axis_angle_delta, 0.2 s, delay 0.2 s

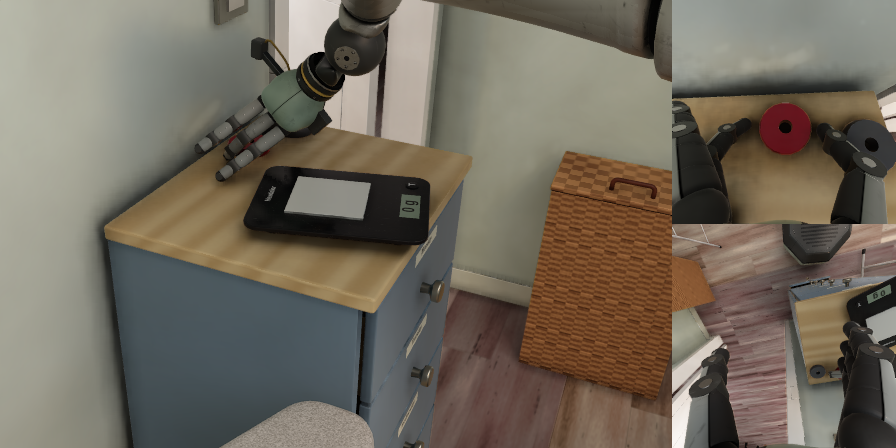R 477 -293 238, 0 0 -100, 0 100 0, 126, tips 0 -75 145, 23 74 147, 0 74 147, -23 74 147. L 732 -81 17, 68 2 -73, 2 -100 -1, 76, tips 0 48 145, 23 -101 130, 0 -46 147, -23 -101 131. Camera 100 757 479, 44 -75 -50, -85 -52 4

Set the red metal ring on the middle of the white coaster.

right position: 0.0 0.0 -0.1
left position: 0.0 0.1 -0.4; rotation: 0.74 0.67 -0.10 0.3; gripper: 7.2; thumb: 0.0 -0.4 0.0; index: 0.0 -0.1 -0.1; middle: 0.0 0.3 0.0; ring: 0.0 -0.2 -0.2
